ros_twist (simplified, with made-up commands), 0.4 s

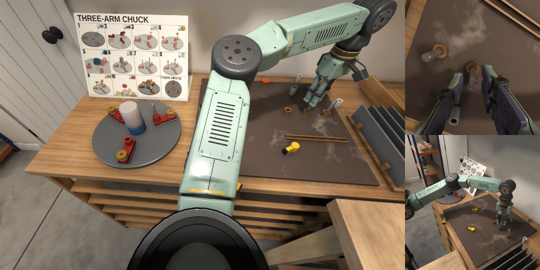R 687 -421 952, 0 0 -100, -36 93 0, 28. Camera 232 -5 1337, 63 -4 -78, -6 -100 0

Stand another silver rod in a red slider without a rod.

twist: {linear: {x: 0.002, y: 0.000, z: -0.026}, angular: {x: 0.00, y: 0.00, z: 0.00}}
gripper: {position: 0.028}
